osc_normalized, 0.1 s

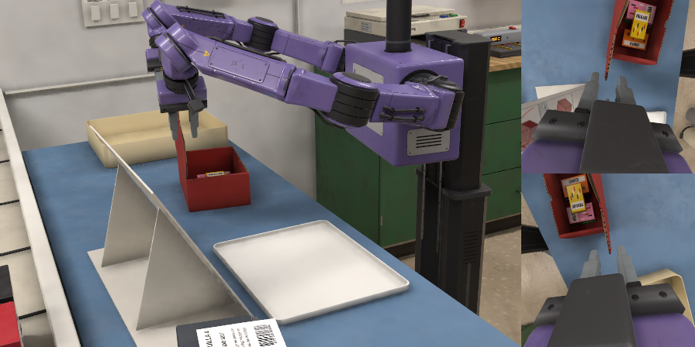R 602 -175 1095, 0 42 -91, 100 -2 -1, 29. L 608 165 1094, -2 -42 -91, -100 2 1, 30. Base. Camera 749 1532 1481, -20 -92 -34, -97 23 -5

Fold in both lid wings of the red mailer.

[0.001, 0.020, -0.053, 0.000, 0.000, 0.000, 0.38, -0.003, -0.025, -0.049, -0.009, -0.012, 0.000, 0.36, 0.000, 0.000, 0.000]
